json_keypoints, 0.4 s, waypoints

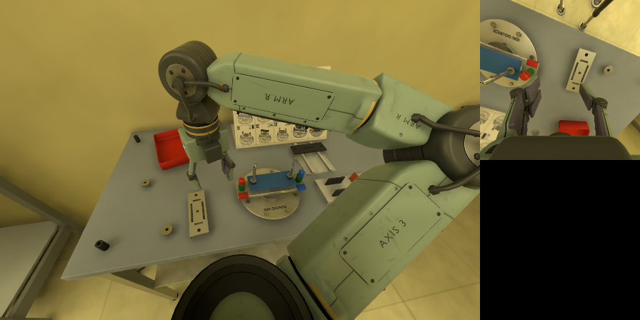R 496 80 1001, 1 0 -100, -52 86 -1, 70. Base. Head 2 45. Camera 237 2 1328, 70 2 -71, 3 -100 0
{"arm": {"points": [495.0, 80.3, 1120.6, 518.9, 41.4, 1000.9, 472.4, 118.3, 1000.3]}, "base": [0.0, 0.0, 0.000], "head": [0.031, 0.793]}

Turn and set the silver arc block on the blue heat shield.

{"arm": {"points": [470.7, 137.0, 1026.0, 482.7, 94.2, 905.8, 457.5, 180.4, 906.2]}, "base": [-0.1, 0.0, 0.000]}
